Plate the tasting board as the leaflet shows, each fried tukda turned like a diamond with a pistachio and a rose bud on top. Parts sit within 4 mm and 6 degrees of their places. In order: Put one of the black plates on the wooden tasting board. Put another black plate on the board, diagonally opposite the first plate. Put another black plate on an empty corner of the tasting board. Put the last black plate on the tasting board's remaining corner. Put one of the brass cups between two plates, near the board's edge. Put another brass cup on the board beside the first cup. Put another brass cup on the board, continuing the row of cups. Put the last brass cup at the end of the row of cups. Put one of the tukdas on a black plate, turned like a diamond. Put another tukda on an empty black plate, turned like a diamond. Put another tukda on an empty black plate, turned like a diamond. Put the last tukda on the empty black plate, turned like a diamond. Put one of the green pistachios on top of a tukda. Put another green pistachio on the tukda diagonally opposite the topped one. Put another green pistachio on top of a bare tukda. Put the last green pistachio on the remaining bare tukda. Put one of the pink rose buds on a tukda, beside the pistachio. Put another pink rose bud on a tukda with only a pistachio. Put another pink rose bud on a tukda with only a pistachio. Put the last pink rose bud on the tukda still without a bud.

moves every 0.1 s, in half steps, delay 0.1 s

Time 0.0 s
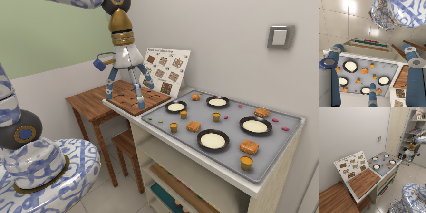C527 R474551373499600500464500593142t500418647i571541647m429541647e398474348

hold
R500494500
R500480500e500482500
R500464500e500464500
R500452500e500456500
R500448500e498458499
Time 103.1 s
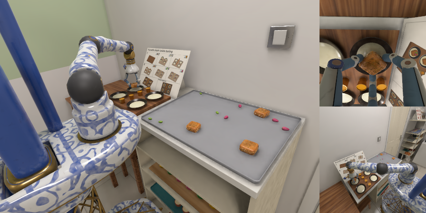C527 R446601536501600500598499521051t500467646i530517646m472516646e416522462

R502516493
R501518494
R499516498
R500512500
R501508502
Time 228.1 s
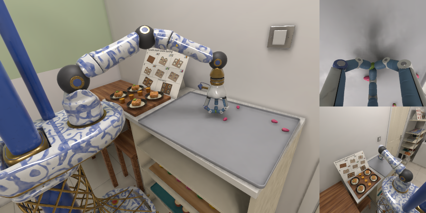C527 R556608433501600500597499523008t500487632i511506632m491506633e481516449

R448442544498464501500
R427446563498446501500e431432539
R411454575498432501500e420430540
R402464580498420501500e415432531
R402476580498414501500e421438519
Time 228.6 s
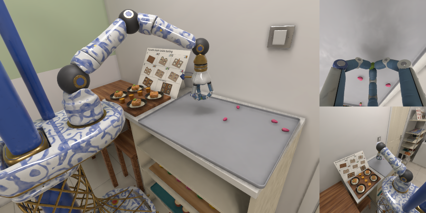C527 R536595449501600500574499568008t500487632i511506632m491506633e463498458

R404486581500410503500e425444511
R407492579500410503500e433452505
R408496578498408501500
R406500577498408501500
R402500580498410501500i496495497m504496497
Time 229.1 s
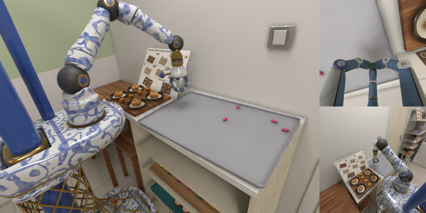C527 R512594470501600500499500600008t500487632i511506632m491506633e445485459

R402500582498412501500
R402502582498420501500e450482504
R402506582498428501500e451488508
R410512573500442500500e460496511
R426518561501458502500e470502514
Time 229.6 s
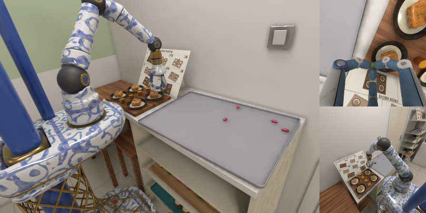C527 R486595491501600499435501576008t500486632i511506632m491505633e431480460

R449524542501474502500
R468524528501486502500
R484516512501494502500
R494506502500498500500
R500500500500500500500
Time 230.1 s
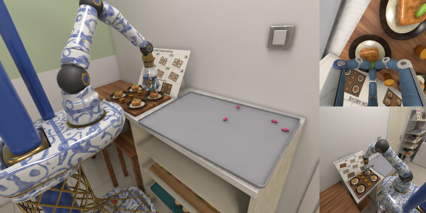C527 R478600498500600500425500566008t500486632i511506632m491505633e429482463

Ri496496497m503495497
Ri497496497m502496497
R498504501501506502500t500503498i498497498m501496498
R495510504501512502500m501497498
R495514504500510500500t500503499i499498499m501498499
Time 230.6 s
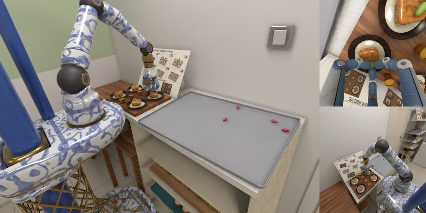C527 R477601498500600500428500569009t500486632i511506632m490505633e429482463

R497514502t500503499
R500512500t500502499i499499499m501499499
R502508499
R500504500i499499499
hold
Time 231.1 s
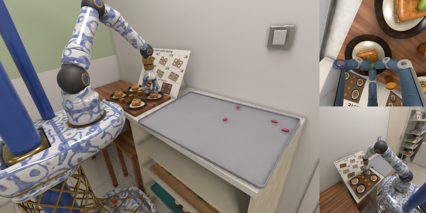C527 R477603498500600500429500570010t500486633i511506632m490505633e430484465

hold
hold
Rt500501499m500499499
Rt500500501i499500500m500499500
Rt500499500i501501500m499500500
Rt500498500i502501500m498501500
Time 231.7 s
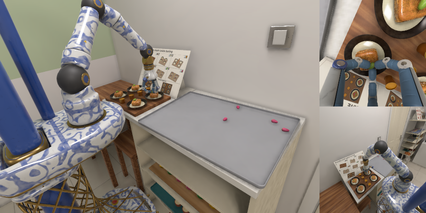C527 R477603499500600500429500570011t500485633i512507633m490505633e430484464

Rt500498499i503501500m498502500
Rt500497500i503501500m497502500
Rt500495500i505503500m494504500
Rt500496500
hold
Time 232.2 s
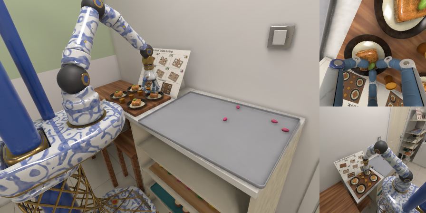C527 R477603499500600500429500570022t500480633i517509633m484509633e430484464

hold
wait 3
Rt500506500i496498500m505497500
hold
Rt500505500i496498500
Rt500504500i496497500m505497500
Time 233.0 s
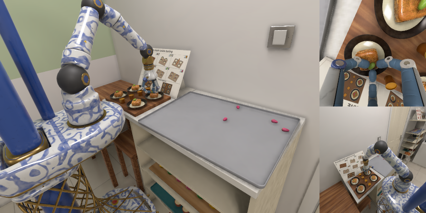C527 R477603499500600500429500570016t500484633i515508633m487508633e430484464

Rt500504500i496497500m505497500
Rt500504500i496497500m505497500
Rt500500499i498499499m502499499
Rt500502497i496498496m504498496
Rt500504496i494497495m506497494
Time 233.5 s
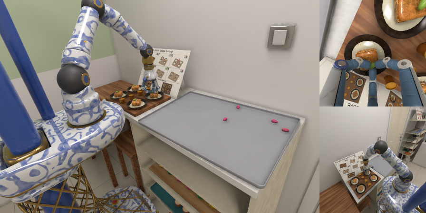C527 R477603499500600500429500570010t500486633i512507633m490506633e430484464

Ri495497496
Rm504497496
Rt500503498
hold
hold
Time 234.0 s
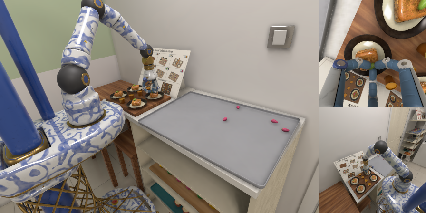C527 R477603499500600500429500570009t500487632i511507632m490506632e430484464

R500496500
R500492500
hold
hold
hold
R500502497500494500500t500502499i497497498m503497498
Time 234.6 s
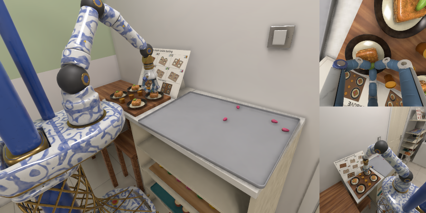C527 R477602499500600500429500570009t500487632i511507632m490506632e430483464

R500502497500490500500i498498498m502497498
R499504498t500501500i499498499m501498499
R500506500500498500500
Rt500501500
Ri499499499m501499499
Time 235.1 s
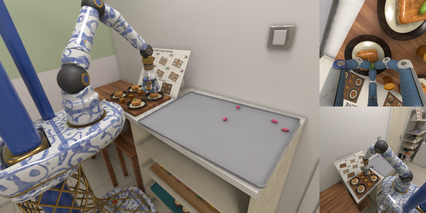C527 R477604498500600500426500567010t500486632i511506632m490506632e430483464

hold
Ri500499499m500499499
Rt500501500i500499500
Rt500501500m500499500
Rt500499500i500501500m500500501
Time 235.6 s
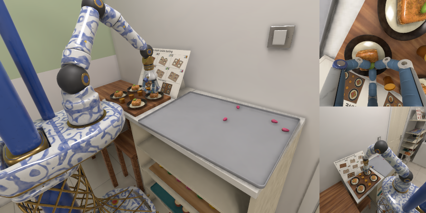C527 R477604498500600500426500567011t500486633i512506632m489506632e430483464

Ri501501500m499501500
Rt500498500i502501500m498501500
Rt500497500i503501500m497502500
Rt500494500i505502500m494504500
Rt500496500i504502500
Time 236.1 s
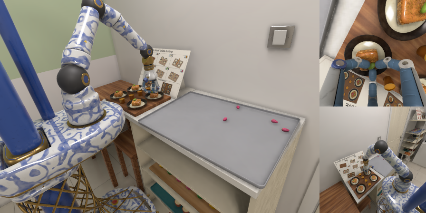C527 R477604498500600500426500567016t500483633i514508632m487507633e430483464

Ri503502500
Rm498501500
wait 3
Rt500506500i496498500m504497500
hold
Rm504497500
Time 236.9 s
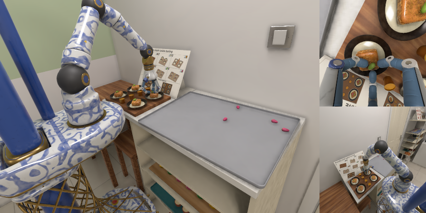C527 R477604498500600500426500567020t500483633i516509632m484509633e430483464

Rt500504500i496498500m505498500
Rt500504500i496498500m505498500
Rt500504500i496498500m505498500
Rt500500499i499499499m501499499
Rt500502497i496498497m504497496
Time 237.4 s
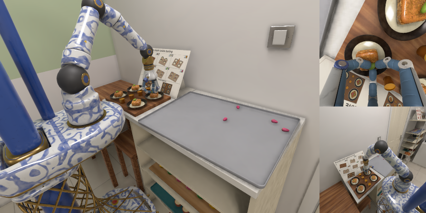C527 R477603498500600500426500567011t500488634i512507633m489507634e430483464

Rt500504496i495497495m505496494
Rt500504497i495497496m505497496
Rt500504498m505497497
hold
hold
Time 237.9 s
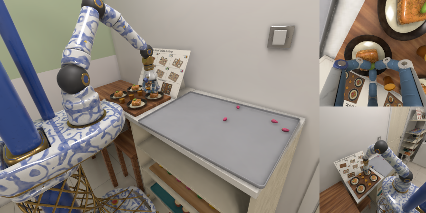C527 R477604498500600500426500567009t500488632i511507631m489506632e430483464

R500496500
R500494500
R500494500
hold
hold
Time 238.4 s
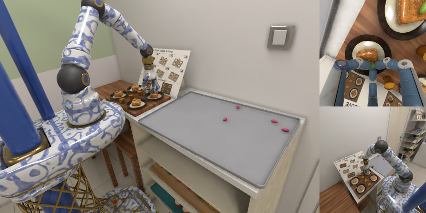C527 R477603498500600500426500567009t500488632i511507631m490506632e430483464

hold
R502500499500492500500i497497498m504497497
R502502499500484500500t500502499i498497499m503497498
R502504499500488500500i498498499m502498498
R499508498i498498499
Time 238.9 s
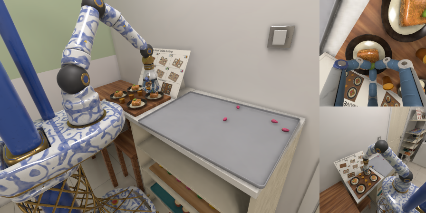C527 R478603498500600500421500561010t500487632i512507632m489506632e431483463

R499506498500498500500t500502499m501498499
Ri499499499
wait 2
R500500500t500501500i499499500m501499500
Rt500500499i499500500m501500500
Rt500499500i501500500m499500500
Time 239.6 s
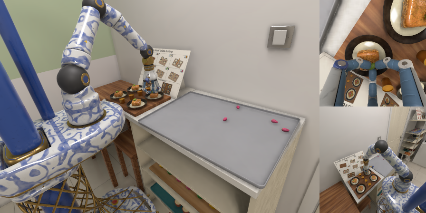C527 R477604498500600500421500561010t500487633i512507632m489506633e431483464

Rt500498500i502501500m498501500
Rt500498500m497501500
Rt500497500i503502500m497502500
Rt500494500i504502500m495503500
hold
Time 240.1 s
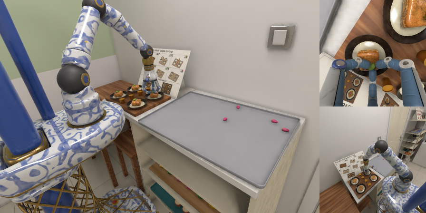C527 R477604498500600500421500561017t500484632i515509632m486508633e431483464

Rt500495500
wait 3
Rt500501500
hold
hold
R500486500500502500500t500499501i502501501m498501500
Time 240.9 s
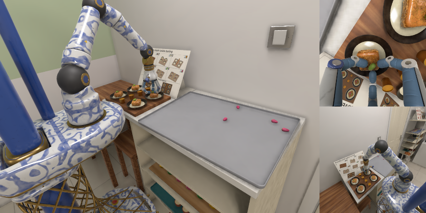C527 R477604498500600500421500561025t500479632i517510632m482510633e431483464

R505472496500504500500
R521466481500512500500t500499500
R538468465500526500500e503488485
R556474445500544500500e513494487
R570480434500558500500e524498489
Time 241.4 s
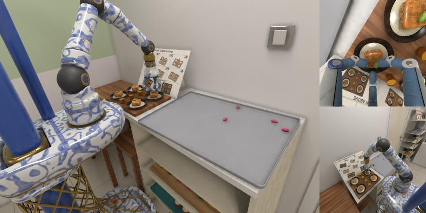C527 R483597493500600500430500571028t500478633i519511633m481511633e432480460

R581488426500574500500e532506495
R584494426498584501500e535516503
R577498429498588501500e536520507
R572500433500590500500e535522508
R567500437500590500500e534526511
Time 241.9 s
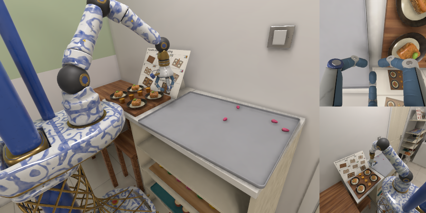C527 R503595474499600500495500600028t500478632i519511633m481511633e441484460

R566500438500590500500e536528510
R564500442500590500500e537530509
R562500443500590500500e539532507
R561500442499590498500e542536508
R561500442499588498500e544536504
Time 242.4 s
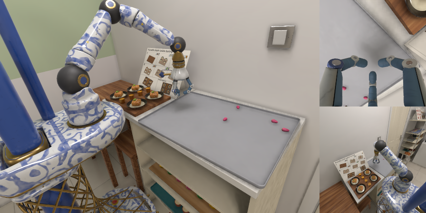C527 R521595458499600500571500570028t500478632i519511633m481511633e452492462

R561500442500590500500e548540500
R562500443500590500500
R564502439500590500500
R566502438500590497500
R569506435500590497500e559550479
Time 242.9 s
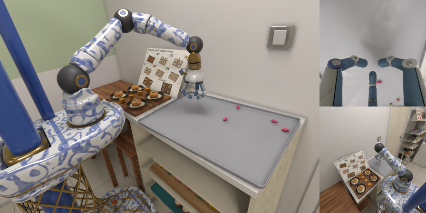C527 R537595443499600500600501495028t500478632i519511633m481511633e466503460

R572510433500590500500e563558470
R577520429500588500500
R579530425500584497500
R570540434500568497500
R557546447500552497500
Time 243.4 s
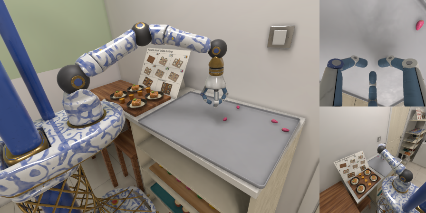C527 R557600425499600500566500425028t500478632i519511633m481511633e484520447

R537548466500534497500
R520540484500520497500
R509522495500510497500
R502508499
hold
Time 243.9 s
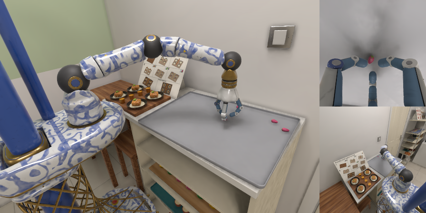C527 R564610418499600500547500412028t500478632i519511633m481511633e489527441

hold
R497508505500494500500
R493518508500492500500
R495522507e496512511
R498520501502498499500e498514507
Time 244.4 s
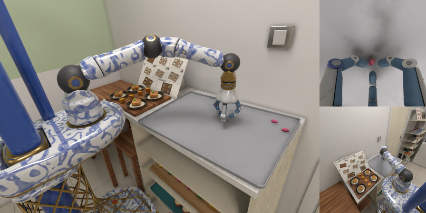C527 R563612419500600500550500413028t500478632i519511633m481511633e488528443

R500516500
R500510500
hold
hold
R500500500
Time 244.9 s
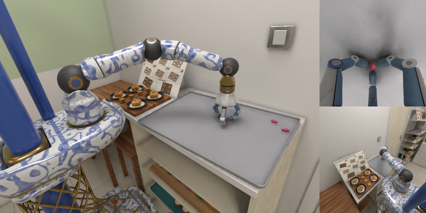C527 R563615420500600501550500414028t500478632i519511633m481511633e489530443

hold
Rt500503500i497498500m503499500
Rt500505500i495497500m504497500
Rt500505500m504497500
Rt500504500i495497500m504497500
Rt500503500i495497500m505498500
Rt500503500i495497500m505498500
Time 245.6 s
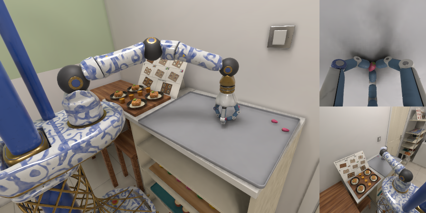C527 R563615420500600501550500414016t500484633i513507633m486508633e489530443

Rt500500499i498499499m501500499
Rt500502498i496498496m503498497
hold
Rt500504498i496497497m503497498
hold
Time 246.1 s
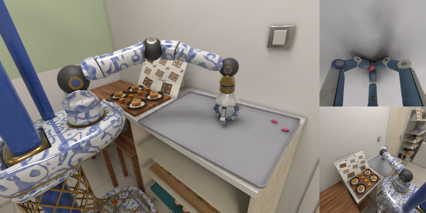C527 R563615420500600501550500414012t500484632i511507632m488507632e489530443

Ri498497499
hold
Ri498496498
R500496500
R500492500
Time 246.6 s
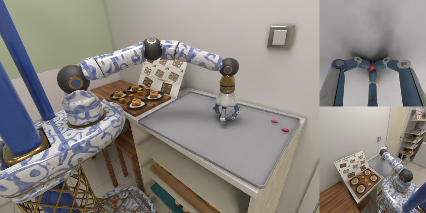C527 R563615420500600501550500414012t500484632i511507632m488507632e489530443

R500486500
R498478501500498500500
R494468505498494501500
R484456512498488501500
R465444533500476500500
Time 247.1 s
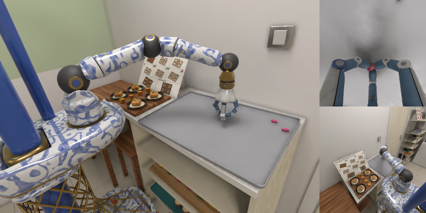C527 R562608421500600500554500416012t500484632i511507632m488507632e487525445

R442438556500464500500
R423444576498450501500m501498500e426434571
R411454588498440501500e415436573
R407470592498430501500e410438561
R404480594498422501500e409440549
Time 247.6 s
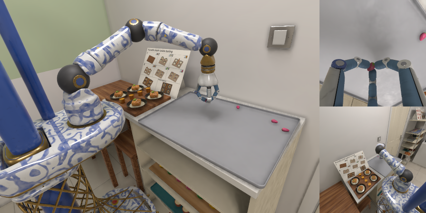C527 R542595440501600500587499450012t500484632i511507632m488506632e467507461

R404488594497414502500e410446538
R402494595497410502500e413450528
R407500592498408504500e420458518
R408500590500406503500e426460510
R411500588500408503500e430462505
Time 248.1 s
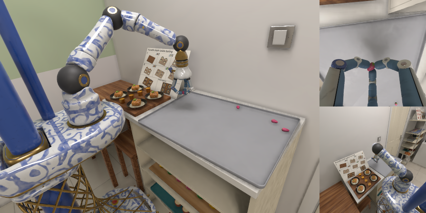C527 R517594464501600500596499529012t500484632i511507632m488506633e444494468

R410500586498408501500i499496499e436466500
R412500585498408501500e441470496
R413500584498408501500e448476495
R410500586500408503500e452480494
R410500589500408503500e455484495
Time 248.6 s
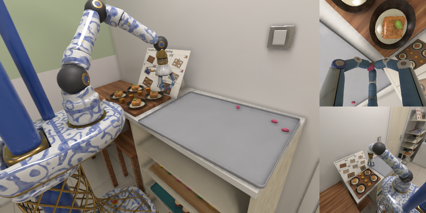C527 R493594487501600499541501591012t500484633i511506633m488506633e428486467

R408498590500410503500e458488498
R405500593500412500500e460492501
R402500595501414502500e462498504
R404500594500420503500
R402502592500428503500
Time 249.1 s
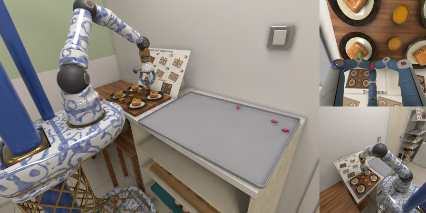C527 R468594511500600498462502593012t500484632i511506633m488506633e418485468

R405506590501436502500
R412512585501448502500e470526524
R421520575501460502500e471532528
R444524555501474502500
R469524532503486500500
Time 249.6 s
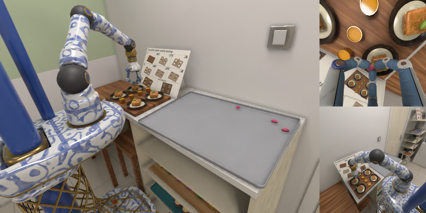C527 R447598532500600498426501568012t500484632i511506633m488506633e411492474

R487516513
hold
R500500500
hold
hold
R504504499500504500500i498497498m500498499
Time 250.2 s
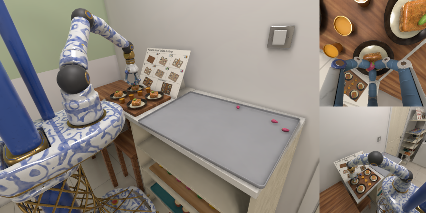C527 R445600534500600499425501566012t500484632i511506633m488506633e411493475

R508510501500508500500t500503498m500499499
R507514502500508500500i499498498
R503514500i499498499
R500510497t500502499m500499500
R502508499
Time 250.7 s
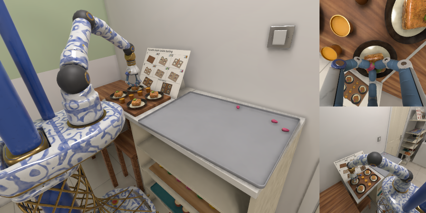C527 R446603534500600499428501569013t500484632i511507633m488507632e411495476

R500504500
hold
hold
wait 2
Rt500501500i500499500m500499500
Rt500500499i499500500m501500500
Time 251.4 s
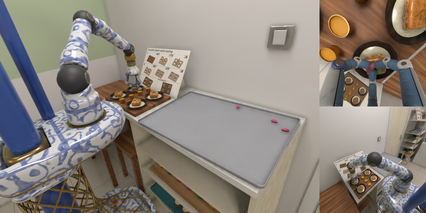C527 R446604534500600499428501569013t500484633i511507633m487507632e411495477

Rt500499500i501500500m499501500
Rt500498500i502501500m498501500
Rt500498500i503501500m497501500
Rt500497500i503501500m497501500
Rt500497500i504502500m497502500
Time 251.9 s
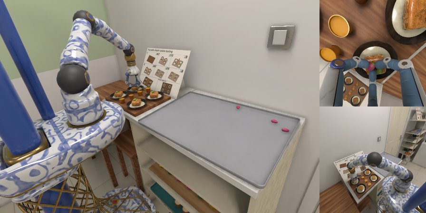C527 R446604534500600499428501569018t500482633i513508633m486508633e411495477

Rt500499500
hold
Rm499501500
hold
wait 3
R500488500t500501500m501500500
